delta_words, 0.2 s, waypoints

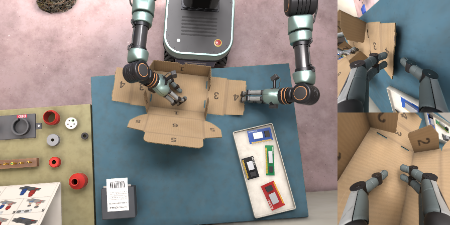R 43 1273 265, 66 72 -19, 20 -41 -89, 26, tips 0 -21 145, 12 22 147, -12 21 146. L 302 1269 247, -65 75 8, 75 66 -9, 28, tips 0 23 145, 12 -22 147, -12 -22 147. Base. Camera 2161, 0 99 15, 100 0 0

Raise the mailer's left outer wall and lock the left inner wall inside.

R right 1 down 11 away 2 tipaway 0 open 16t500485504i500500500m500500500 L left 1 down 1 near 1 tipaway 0 open 1t500500500i500500500m500500500 B500500500
